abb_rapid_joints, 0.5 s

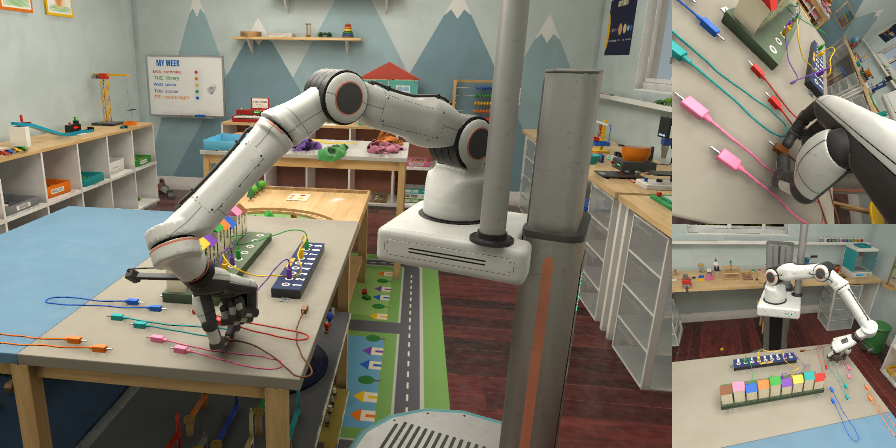R joints -59 66 66 -47 99 110, 398 445 763, -20 -3 -98, 19 -98 -1, 1, tips 24 53 154, 26 86 156, 9 64 89, -14 60 80, -31 60 72. Torso joints 576. Base. Camera -274 1303 1338, 43 -86 -28, -89 -45 2
MoveAbsJ [-58.8,66.3,65.9,-46.7,99.5,110.0], vmax, fine, tool0;
g_MoveTo 0.8;
Set_thumb [24.4,53.1,154.1];
Set_index [25.8,86.4,155.6];
Set_middle [9.0,64.0,88.9];
Set_ring [-14.1,60.4,79.9];
Set_little [-31.2,59.7,72.2];
Set_torso [575.7];
Set_base [0.0,0.0,0.0];

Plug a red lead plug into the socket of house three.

MoveAbsJ [-59.9,65.2,64.6,-47.8,103.5,108.7], vmax, fine, tool0;
g_MoveTo 12.0;
Set_thumb [24.3,42.9,155.1];
Set_index [24.6,90.4,156.6];
Set_middle [9.0,62.0,102.5];
Set_ring [-13.9,56.7,89.5];
Set_little [-30.4,55.7,81.8];
Set_base [-0.1,-0.1,0.0];
